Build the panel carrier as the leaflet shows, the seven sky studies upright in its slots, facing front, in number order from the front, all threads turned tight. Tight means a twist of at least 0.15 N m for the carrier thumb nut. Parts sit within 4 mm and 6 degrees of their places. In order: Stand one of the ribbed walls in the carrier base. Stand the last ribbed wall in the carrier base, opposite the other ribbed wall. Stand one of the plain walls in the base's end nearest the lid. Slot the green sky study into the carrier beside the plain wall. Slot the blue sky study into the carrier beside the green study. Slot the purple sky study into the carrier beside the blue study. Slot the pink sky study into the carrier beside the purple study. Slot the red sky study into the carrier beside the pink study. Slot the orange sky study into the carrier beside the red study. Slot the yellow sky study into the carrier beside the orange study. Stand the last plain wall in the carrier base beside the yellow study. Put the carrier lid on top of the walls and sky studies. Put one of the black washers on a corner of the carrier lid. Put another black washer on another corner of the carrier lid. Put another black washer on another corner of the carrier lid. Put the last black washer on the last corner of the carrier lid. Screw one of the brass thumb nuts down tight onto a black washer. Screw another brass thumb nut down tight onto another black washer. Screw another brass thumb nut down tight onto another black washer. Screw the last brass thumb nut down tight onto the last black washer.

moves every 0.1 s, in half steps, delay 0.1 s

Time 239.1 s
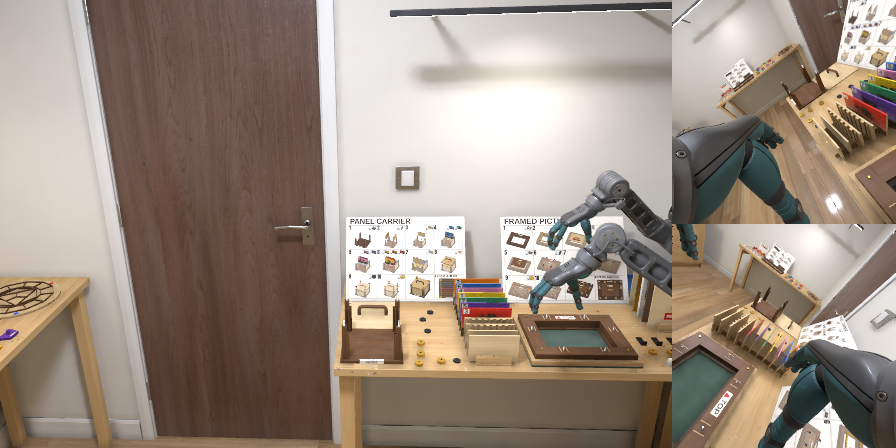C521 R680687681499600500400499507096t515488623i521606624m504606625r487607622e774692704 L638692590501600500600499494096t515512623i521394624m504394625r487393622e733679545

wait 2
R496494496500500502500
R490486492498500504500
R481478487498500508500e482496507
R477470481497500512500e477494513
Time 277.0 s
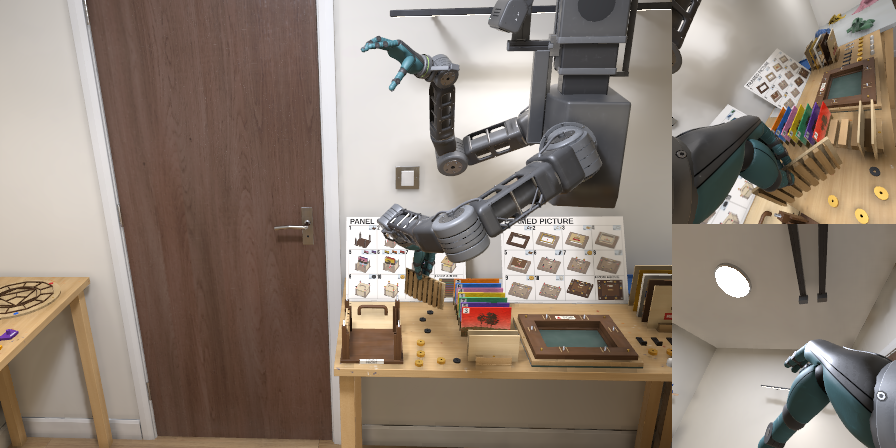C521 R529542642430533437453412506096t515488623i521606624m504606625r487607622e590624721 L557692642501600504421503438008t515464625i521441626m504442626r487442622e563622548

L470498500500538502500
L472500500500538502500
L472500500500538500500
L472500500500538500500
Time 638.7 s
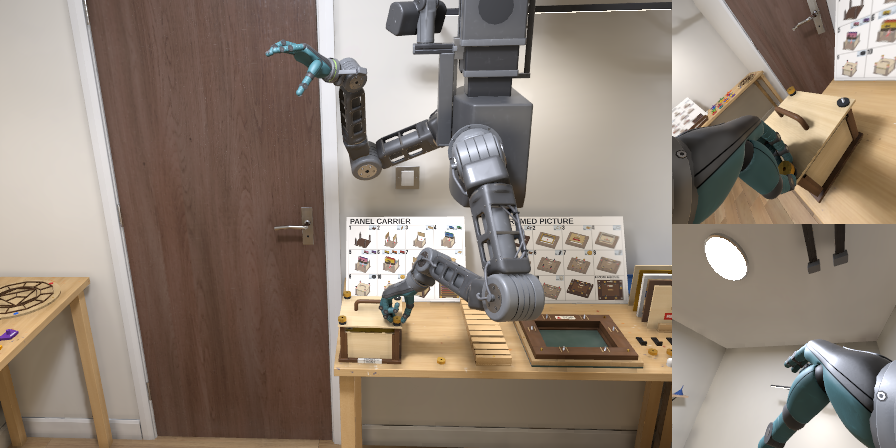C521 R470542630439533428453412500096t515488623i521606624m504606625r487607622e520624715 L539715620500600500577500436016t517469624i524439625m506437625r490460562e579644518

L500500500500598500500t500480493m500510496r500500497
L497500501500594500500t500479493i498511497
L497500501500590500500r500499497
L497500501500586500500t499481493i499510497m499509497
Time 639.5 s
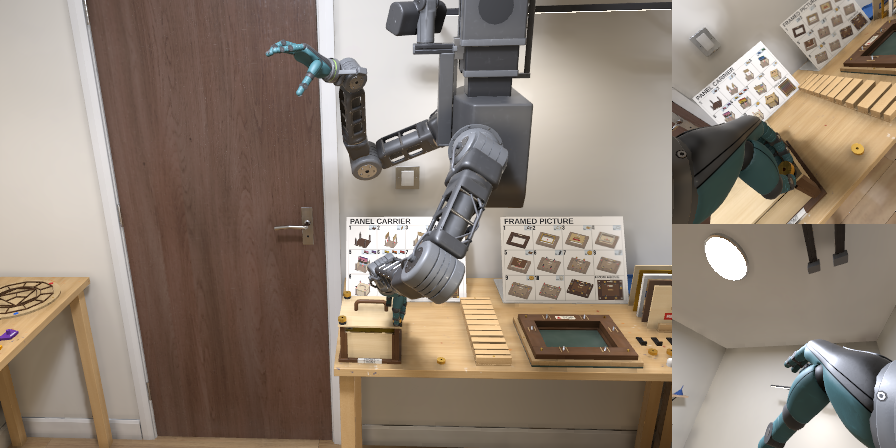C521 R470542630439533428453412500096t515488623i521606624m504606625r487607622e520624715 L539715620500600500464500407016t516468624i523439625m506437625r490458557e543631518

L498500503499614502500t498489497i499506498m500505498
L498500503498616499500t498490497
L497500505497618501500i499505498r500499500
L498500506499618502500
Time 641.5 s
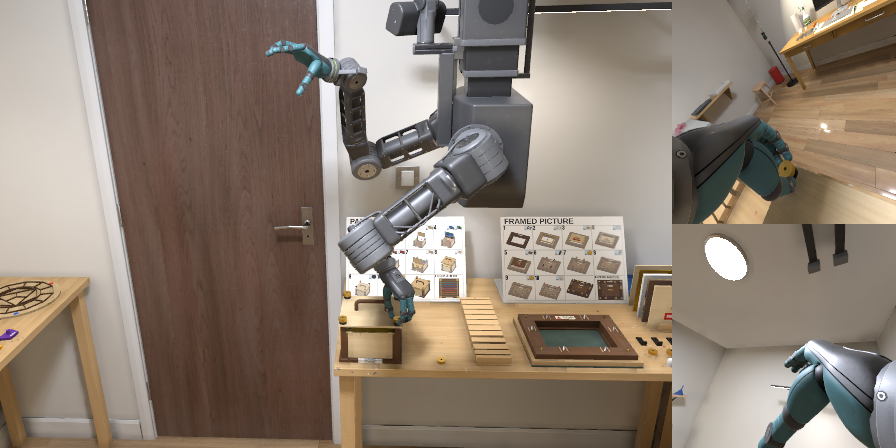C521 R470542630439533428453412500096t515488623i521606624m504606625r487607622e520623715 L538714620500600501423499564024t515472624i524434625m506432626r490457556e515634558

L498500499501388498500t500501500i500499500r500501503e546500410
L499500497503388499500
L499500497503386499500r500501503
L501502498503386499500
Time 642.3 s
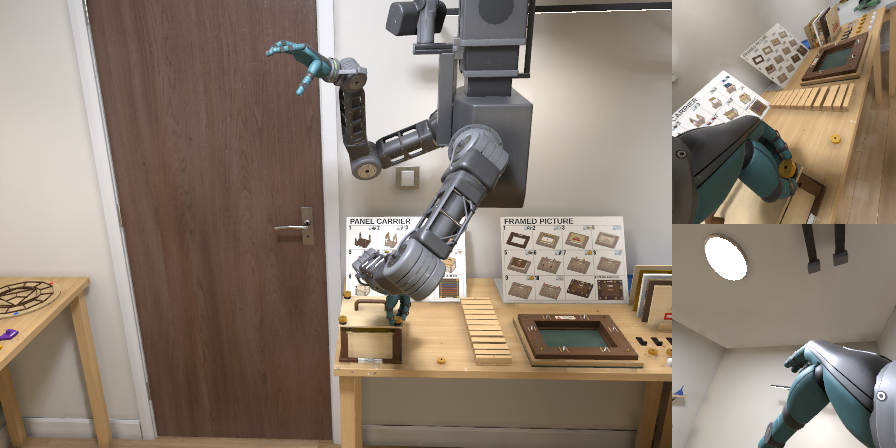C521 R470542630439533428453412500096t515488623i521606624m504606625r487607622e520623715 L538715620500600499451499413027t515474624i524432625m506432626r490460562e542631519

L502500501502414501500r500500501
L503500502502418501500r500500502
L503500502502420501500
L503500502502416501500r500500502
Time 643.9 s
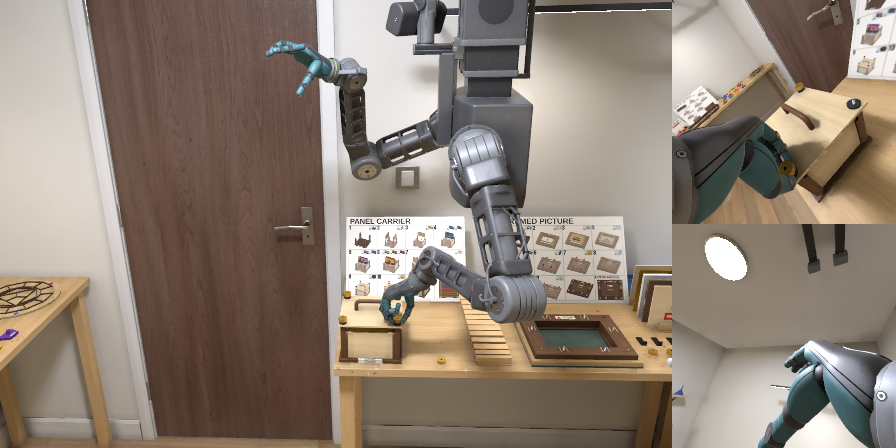C521 R470542630439533428453412500096t515488623i521606624m504606625r487607622e520624715 L539715620500600500584500446016t516468624i524436625m506438624r490460563e581646519

L499500502500604500500t501475490i498512496
L499500502500596500500t502475490i498512496m499511496r500500497
L499500502500590500500t502477491i498511496m499510496
L499498502500588500500t501479492i498510497r500499497
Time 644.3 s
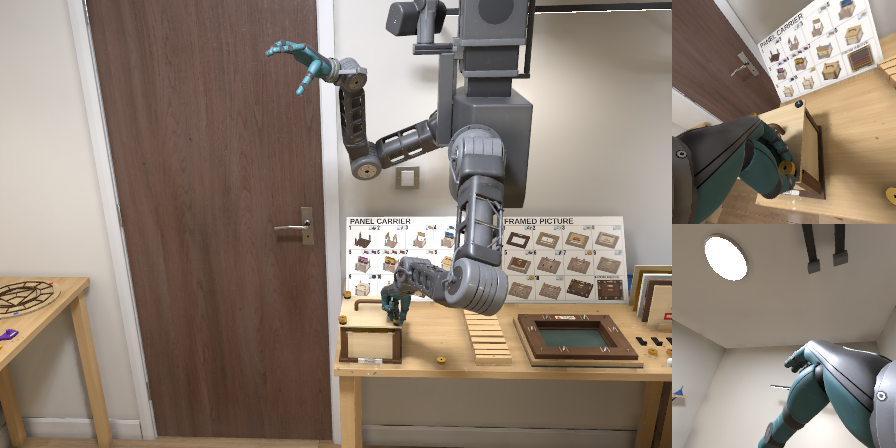C521 R470542630439533428453412500096t515488623i521606624m504606625r487607622e520624715 L539715620500600500527500404015t515468624i524437625m506438624r490460559e559635514

L499498502500586500500t501482494i498509497m500508497
L499500502500588500500t500484495i498508498m500507498
L499500502500590500500t500486496i498508498m501506498r500499499
L499500502497596501500t500487496i499507498
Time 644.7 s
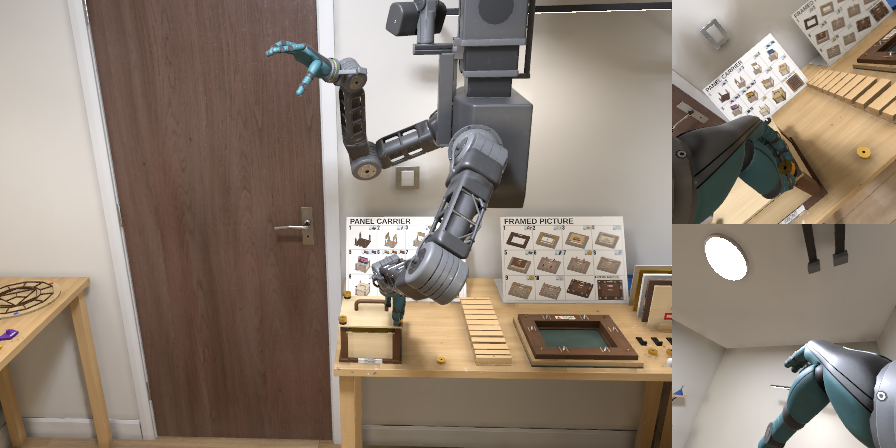C521 R470542630439533428453412500096t515488623i521606624m504606625r487607622e520624715 L539715620500600500473500404016t515468624i524436625m505438625r490459557e545631517

L499500502497608501500t500488497r500499499
L499500502498616499500t499490497i499507498m500505498r500499499
L499500502498616499500i499506498
L499500502497616501500t499491497i499505498m500504498
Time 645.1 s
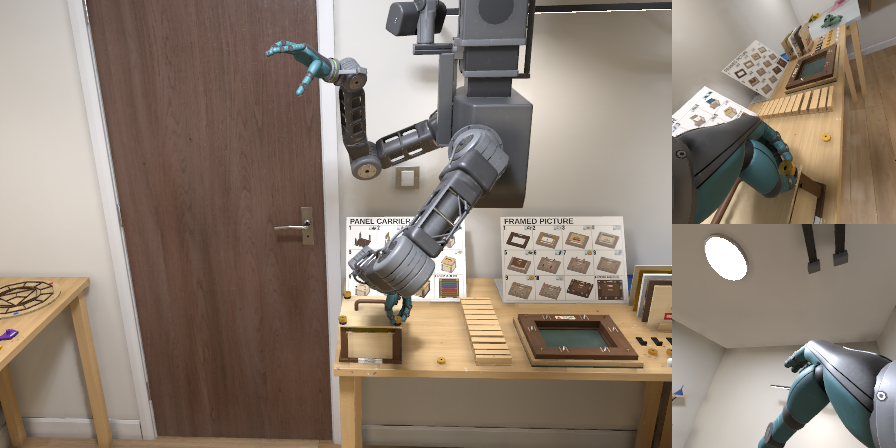C521 R470542630439533428453412500096t515488623i521606624m504606625r487607622e520624715 L539715620500600501415500447017t515468624i524436625m506438625r490457556e530632530

L499498502499618502500e436502599
L499498502499618502500m500505498
L499498502496616502500t501486495i498507498m500507497
L501498503496616502500t501483495i498509498m500509497
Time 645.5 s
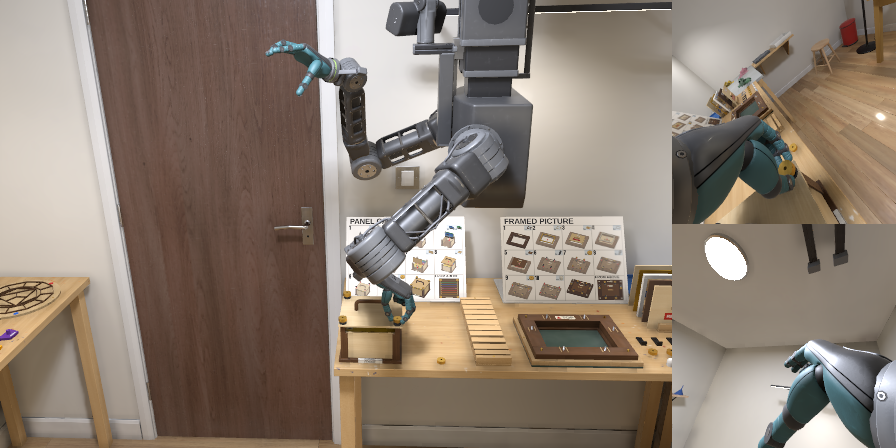C521 R470542630439533428453412500096t515488623i521606624m504606625r487607622e520624715 L539715620500600502404500527017t514468624i524436625m506437625r490457556e518634549

L499498502497616501500t502482494e463484591
L499498502499588502500t501481493i498511497m499510496
L499498502499542502500t501482494i498510497m499509496
Lt501485495i498509497m500508497
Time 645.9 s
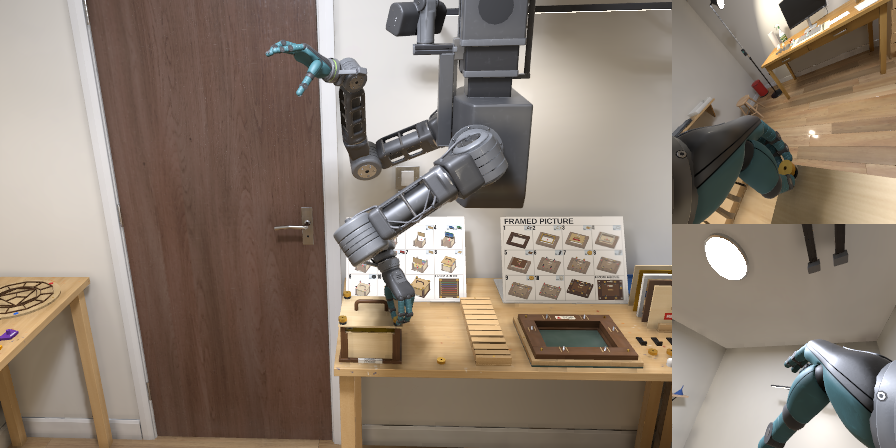C521 R470542630439533428453412500096t515488623i521606624m504606625r487607622e520624715 L539715621500600501450500587016t514467624i524436625m506437625r490457556e511631566

Lt501487496i499508498
Lt500488497i499507498m500506498
L497498501t500494499i499503499m500503499
L497496501500498500500t500500499i499500500m499500500
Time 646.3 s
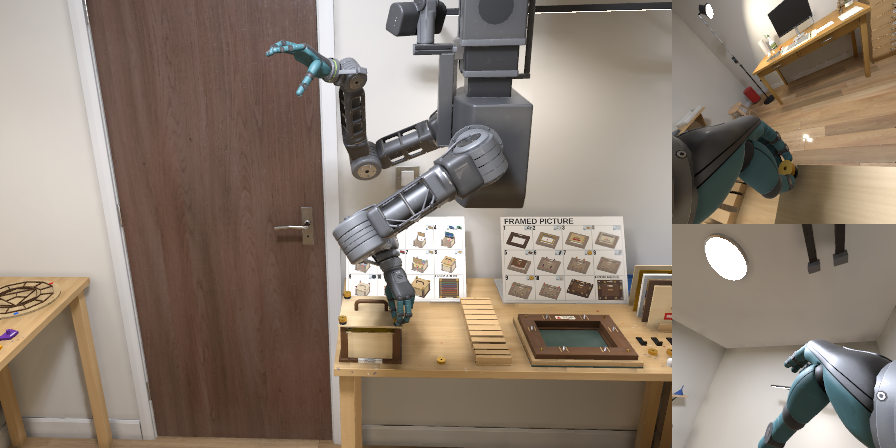C521 R470542630439533428453412500096t515488623i521606624m504606625r487607622e520624715 L539715621500600500454500589016t514468624i524436625m506437625r490457556e510631567

L497496501500470500500t500502500i500498500m500498500
L497498498500426500500t500504500i500496500m500496500
L498500496501396498500
L499500497501388498500m500499499
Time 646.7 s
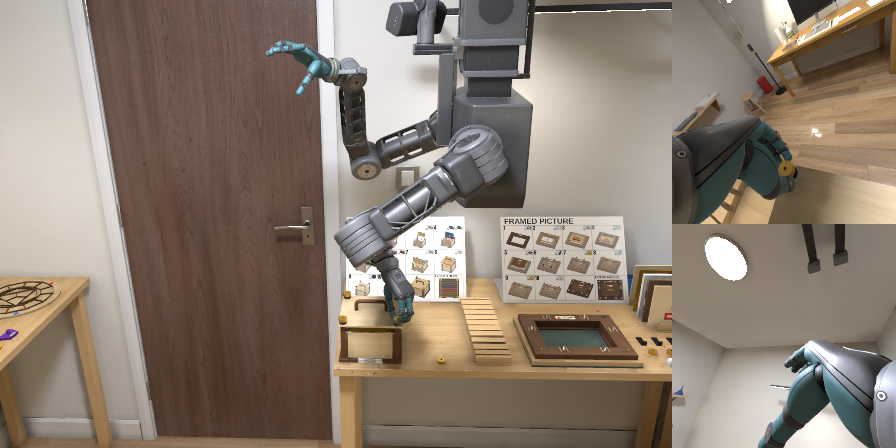C521 R470542630439533428453412500096t515488623i521606624m504606625r487607622e520624715 L538714620500600500426500567023t514471624i524433625m506433626r490457556e514633557

L501500498503386499500i500501500e543502408
L501502498503386499500i500501500
L499502497503386499500t501502500r500501502
L502502497501386498500m500499500r500501505
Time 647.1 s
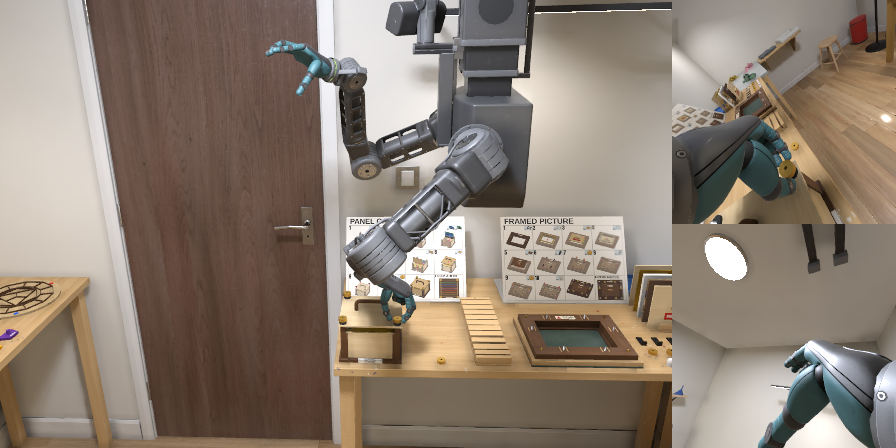C521 R470542630439533428453412500096t515488623i521606624m504606625r487607622e520624715 L538715620500600500400500490025t514472624i524432625m506433625r490457556e524633538

L502500497503386499500r500502505e565484411
L501500498503388499500r500501503
L501500498503396499500
L504500501503406499500
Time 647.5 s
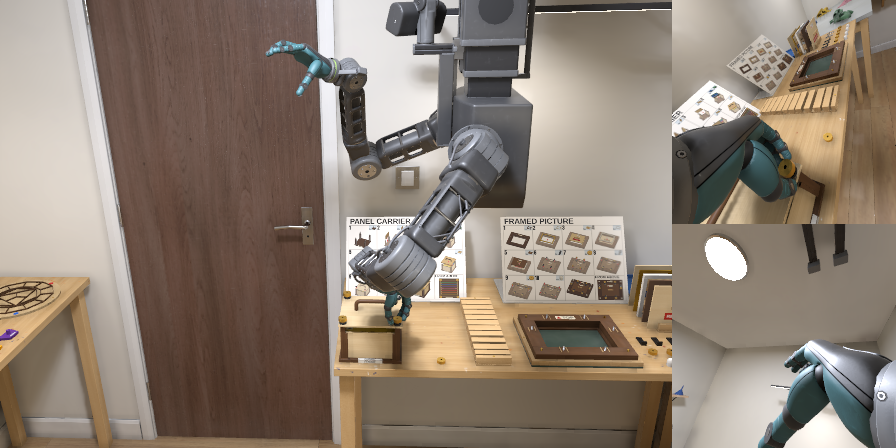C521 R470542630439533428453412500096t515488623i521606624m504606625r487607622e520624715 L538715620500600499432499427027t515474624i524432625m506432625r490459561e534631525

L503500502504412501500
L503500502503416502500
L503500499502420501500
L504500501503420499500r500500503
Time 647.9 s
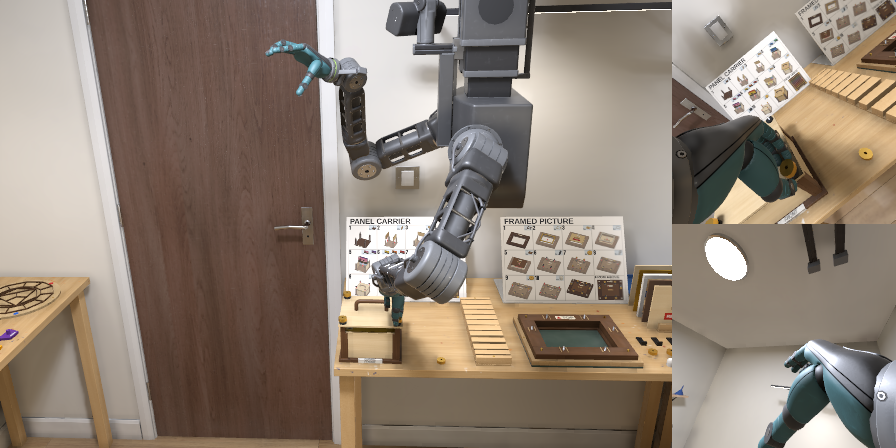C521 R470542630439533428453412500096t515488623i521606624m504606625r487607622e520624715 L538715620500600500492500400027t515474624i524432625m506432625r490459561e548631515

L503500502503414499500m501500500r500501504
L503500502500410500500i500499500r500501504
L502500501500402500500
L499500502499392502500t500499500i500501500r500500502
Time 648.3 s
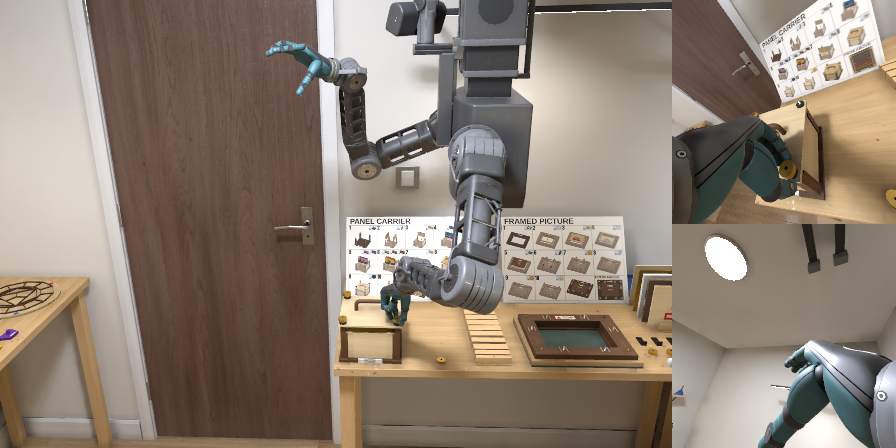C521 R470542630439533428453412500096t515488623i521606624m504606625r487607622e520624715 L539715620501600500550500414027t515474624i524432625m506432625r490460564e567638514

L502500501499386502500t500495500i500505500m500504501e612572570
L501500503499386502500
L500498500499414502500t500496500i500505500m500505500
L502500501t501492498i499503499m500503498r500500499
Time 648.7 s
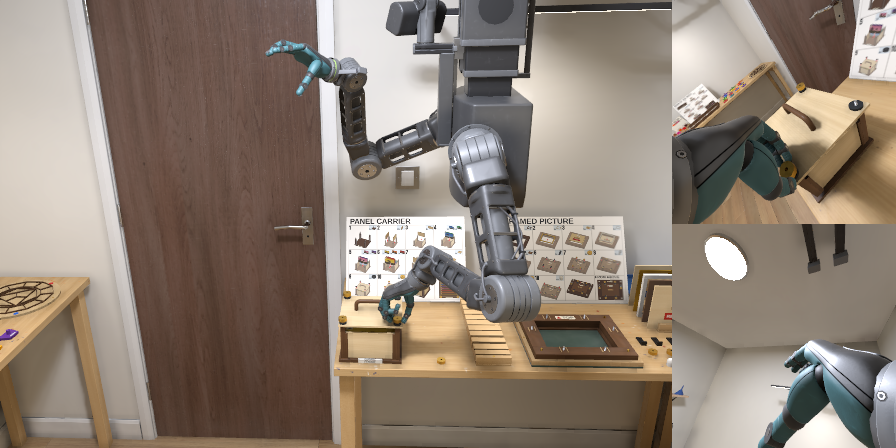C521 R470542630439533428453412500096t515488623i521606624m504606625r487607622e520623715 L539715620500600501597500476022t515472624i524436625m506435626r490460566e589652527

L498500499499520502500t503479493i498510497m499508496r500500497
L500502500499572502500t504469487i498515494m499512494
L498502499499602502500t504473489i498513495m499510496r500500497
L497502501499614502500t503474490i498515495m500510496r500500497e384430425
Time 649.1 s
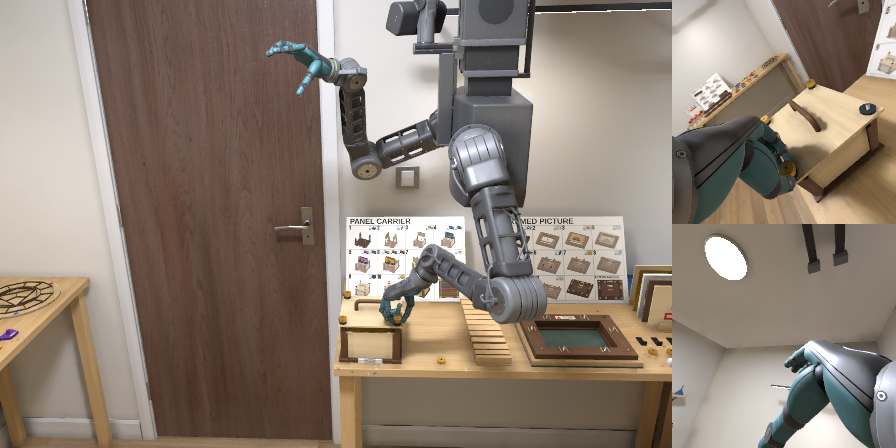C521 R470542630439533428453412500096t515488623i521606624m504606625r487607622e520624715 L539715620500600500592500461015t515468624i524437625m506439624r490460563e584648522

L499500502500610500500t503475491i498514496m500509497
L499500502498602499500t503477491i499513496m500508497r500500497
L500502500498594499500t502480493i499511497m500506498r500500497
L498502499500588500500t502484495i499509497m500505498
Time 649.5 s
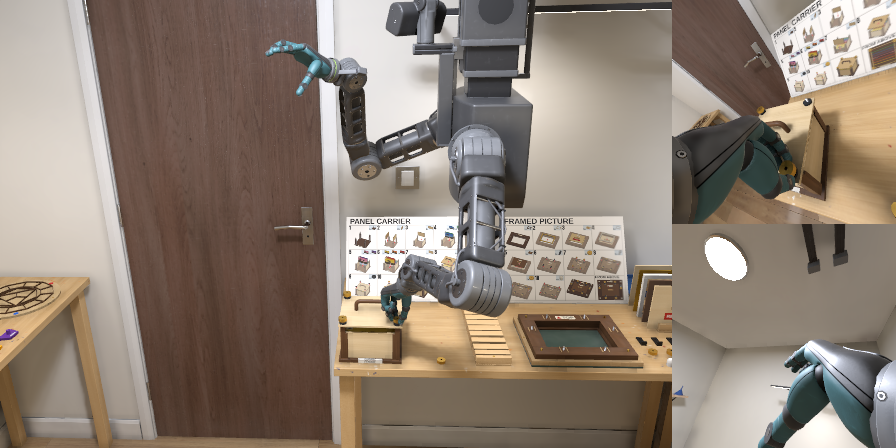C521 R470542630439533428453412500096t515488623i521606624m504606625r487607622e520624715 L539715620499600499539500408015t515468624i524437625m506439624r490460560e561636514

L498500499500584500500t501488497i499507498m500503499r500499498
L498502499498584499500t501491497i499505498m500502499r500499498
L498502499498586499500t500493498m500502499
L498502499498590499500i498507498r500499499
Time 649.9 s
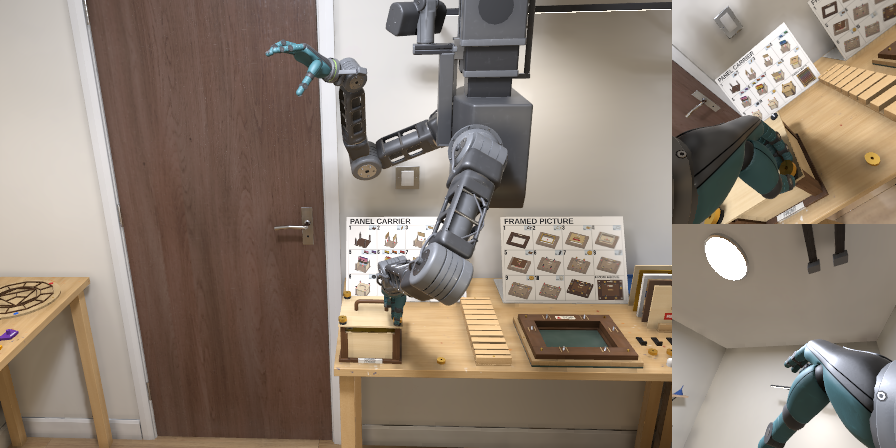C521 R470542630439533428453412500096t515488623i521606624m504606625r487607622e520624715 L538715620499600500479500402017t515468624i524436625m506438624r490459557e543629518

L500502500498598499500t500490498i498509498m500504499r500498499
L500500500498608499500t501484495i498512496m500507497
L498500499498614499500t501482494i498513496m500508497
L498500499497616501500t501484494i499512496m500507497
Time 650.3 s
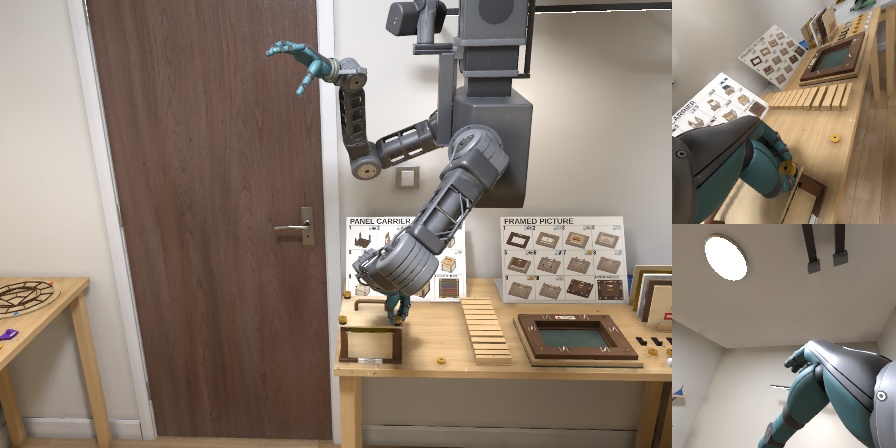C521 R470542630439533428453412500096t515488623i521606624m504606625r487607622e520624715 L538715620500600501420500440016t514468624i524436625m506438624r490457556e528631531

L498500499497616501500t502486496i499511497
L498500499497616501500t502487496i499510497m499506498
L498500499497616501500e446496601
L498500499496616502500t503488496i498509497m500505498
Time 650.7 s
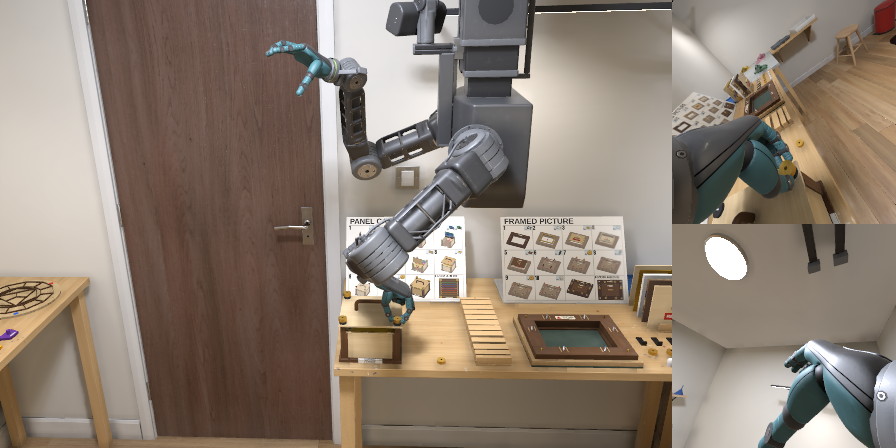C521 R470542630439533428453412500096t515488623i521606624m504606625r487607622e520623715 L539715620500600501402500519016t513468624i524437625m506438624r490457556e516632550

L497500501496616502500
L497500501497614501500t503489497i498508498
L497498501499582502500t503487496
L496498499499538502500t503485495i499510497m500506498
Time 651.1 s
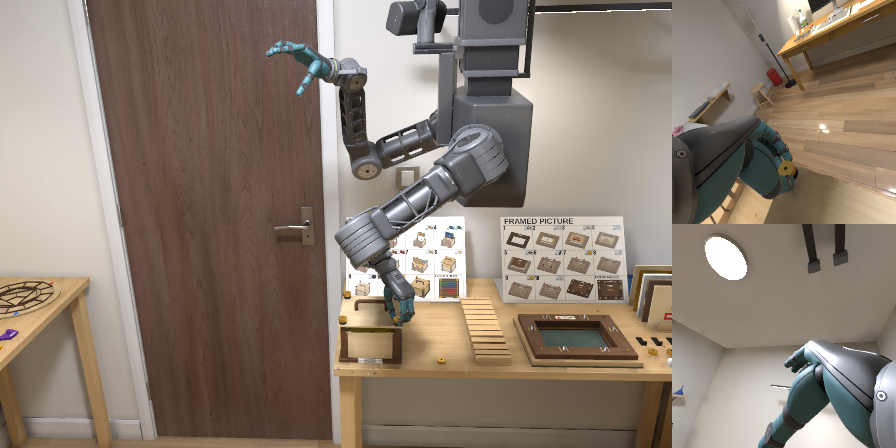C521 R470542630439533428453412500096t515488623i521606624m504606625r487607622e520623715 L539715621501600501446500584016t514468624i524436625m506438624r490457556e510630566

Lt502486496
L497500501
Li498510497
Lt501493498i499505499m500503499
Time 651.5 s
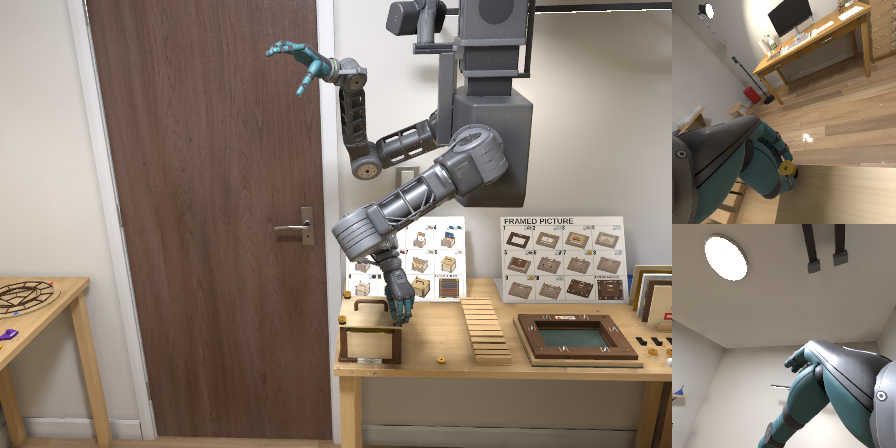C521 R470542630439533428453412500096t515488623i521606624m504606625r487607622e520623715 L539715620500600500454500589016t514468624i524437625m507438624r490457556e510630567

L496498502t501500500i500499500m499500500
L496496502500474500500t500502500i500498500m500498500
L496498499500430500500t500504500i500496500m500496500e511504452
L497500498503398499500t500504500
L498500499503386499500
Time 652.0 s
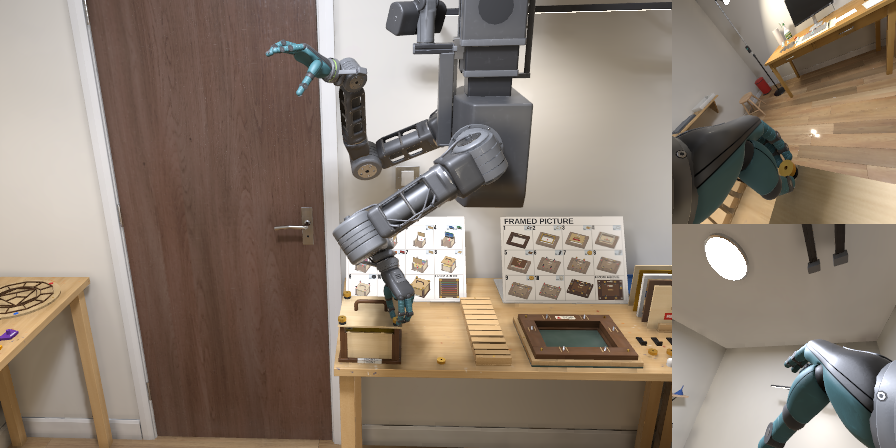C521 R470542630439533428453412500096t515488623i521606624m504606625r487607622e520624715 L538715620499600500428500569023t514471624i524433626m507433625r490457556e512631559

L501500498501386498500
L501500498501386498500e548500404
L501500498504386498500t501501500r500502504
L501500498504386498500m500499500r500501505
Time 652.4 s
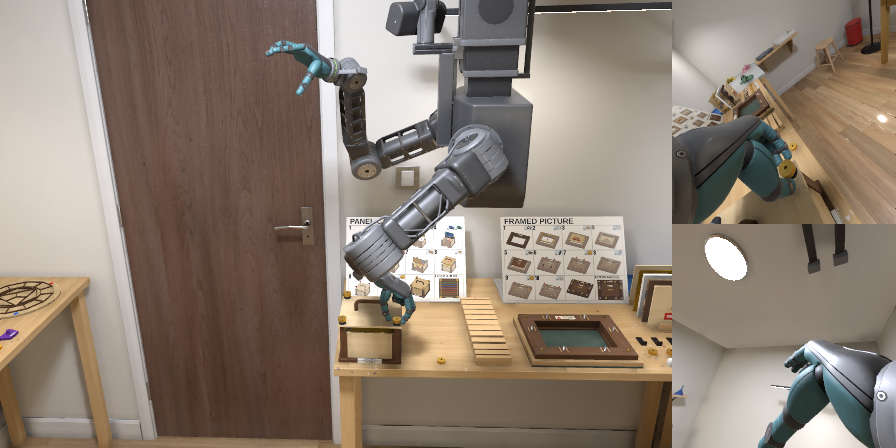C521 R470542630439533428453412500096t515488623i521606624m504606625r487607622e520623715 L538715620499600500400499503026t514473624i524432626m506433625r490457556e519632544

L502502497503386499500t501501500r500501505
L502502497503386499500r500501505e569482416
L503500499503394499500r500501505
L502498501503406499500t500501501r500501504
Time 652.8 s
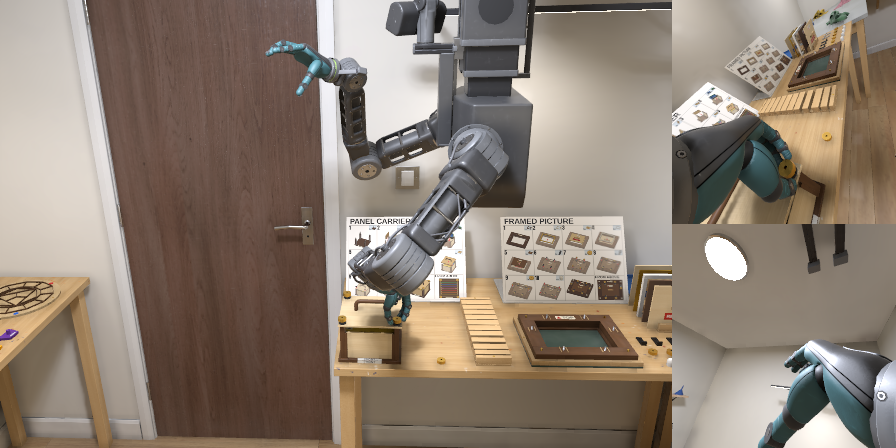C521 R470542630439533428453412500096t515488623i521606624m504606625r487607622e520624715 L538715619500600499438499421027t515474624i524432626m506432625r490459563e536629522

L503498502503412499500
L504500501503416499500
L504500501503418499500
L503500502502418501500
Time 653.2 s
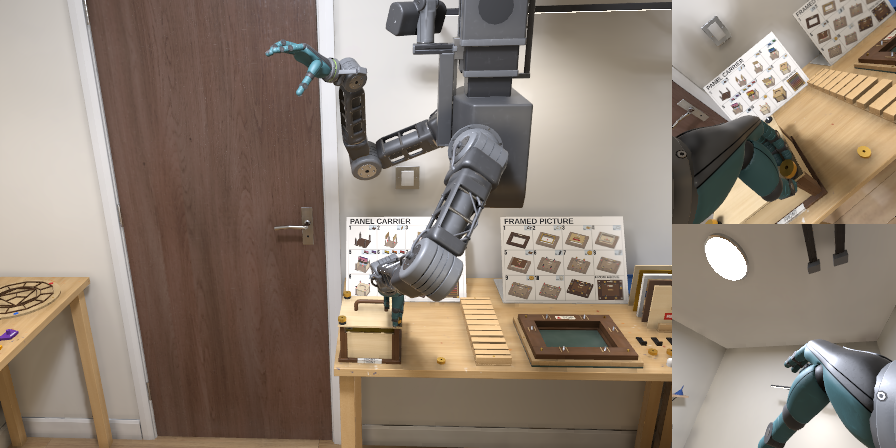C521 R470542630439533428453412500096t515488623i521606624m504606625r487607622e520623715 L538715619501600499490500401028t515475625i524432626m506432625r490460566e546629516

L503500502502416501500
L503500502502412501500
L502500501502402501500
L501498503501392503500
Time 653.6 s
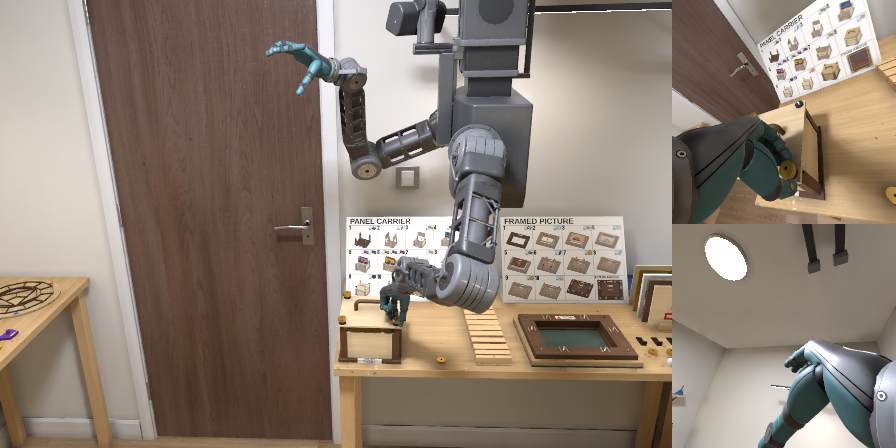C521 R470542630439533428453412500096t515488623i521606624m504606625r487607622e520623715 L539715620501600500549499413028t515475625i524432626m506432625r490460566e565637514

L501498503499386502500t500494500i499506500m500504501e606576564
L501498503500386500500
L500498500501410503500m500505500
L502500501499454502500t501495498i500501499m500501499
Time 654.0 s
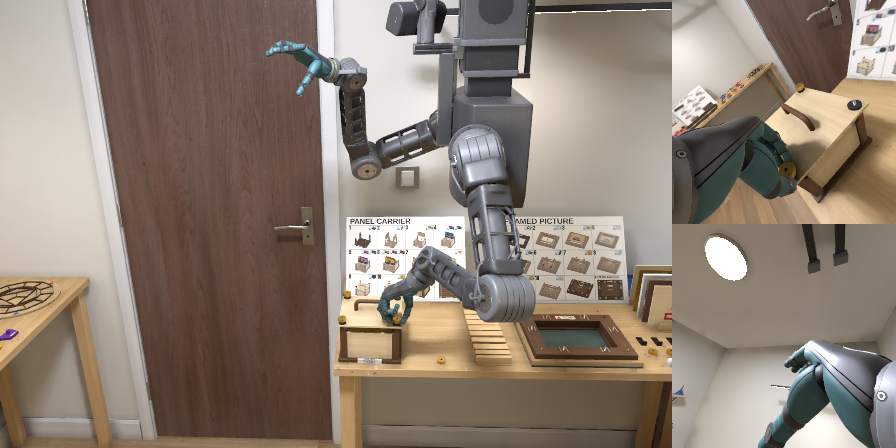C521 R470542630439533428453412500096t515488623i521606624m504606625r487607622e520623715 L539715620501600501596499473022t514472625i524436626m507435626r490460566e586652526

L500500500499512502500t502497499i500501500m500502500
L499500502499568502500t502497499i500502500m500502500
L498500499499602502500t502494499i500502500m500502500e407436420
L500502500499612502500t501487497i499506498m500504498r500500498
